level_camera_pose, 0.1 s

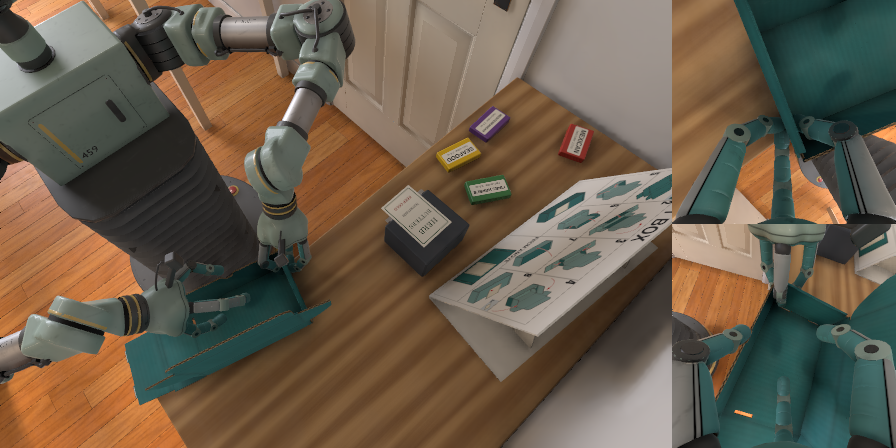R -250 715 201, 62 70 35, 41 9 -91, 84, tips 0 -50 146, 43 25 146, -44 25 146. L -150 774 279, -5 93 -35, -81 -24 -53, 5, tips 0 17 146, 7 -3 145, -4 -5 145. Base. Camera 804, -7 90 43, 100 7 0
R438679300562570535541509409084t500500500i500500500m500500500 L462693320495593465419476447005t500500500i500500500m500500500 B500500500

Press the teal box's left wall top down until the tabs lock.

R438677300565568534540507408075t500505500i496497500m505498500 L462694320495593465419475447000t500491496i489506494m509508493
